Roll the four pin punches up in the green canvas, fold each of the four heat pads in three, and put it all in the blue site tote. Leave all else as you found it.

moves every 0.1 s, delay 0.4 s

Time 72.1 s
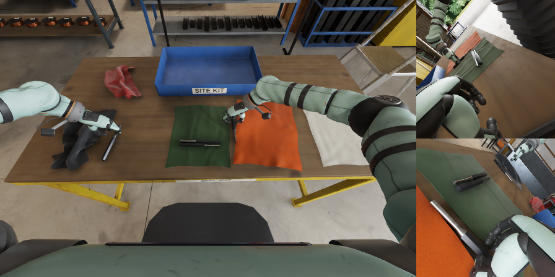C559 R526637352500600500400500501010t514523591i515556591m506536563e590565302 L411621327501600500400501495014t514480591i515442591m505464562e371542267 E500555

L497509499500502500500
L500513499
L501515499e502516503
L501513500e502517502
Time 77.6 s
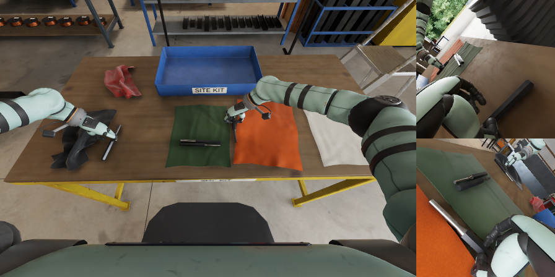C559 R526637352500600500400500501004t514526590i516547591m506537555e590566302 L404631328500600500401500512014t514480591i515442591m505464562e373552271 E500555

R501497499
R501495499
R501493499
R501490499
R501489499t499504498i501494497 L501498498
R500488499t499506498i501493496
R500487499
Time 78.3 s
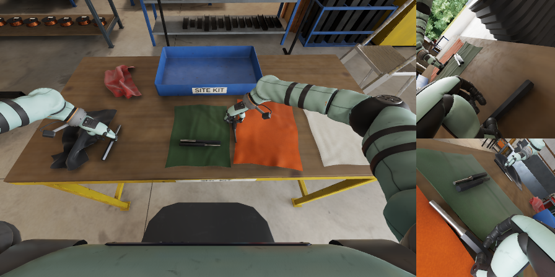C559 R526637352500600500400500501004t515526590i516547592m506537556e591565301 L404631328500600499401500512014t514480591i515442591m505464562e373552271 E500555

R501490499t500508497i502491495m500500499
hold
Rt500509496i501490494m500500498
hold
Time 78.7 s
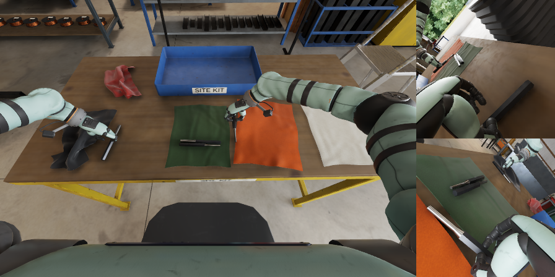C559 R526633352500600500400500501004t515526590i516547592m506537556e592563302 L404631328500600500401500512014t514480591i515442591m505464562e373552271 E500555

Ri498492495m500501498
hold
Rt504510495
R502498499
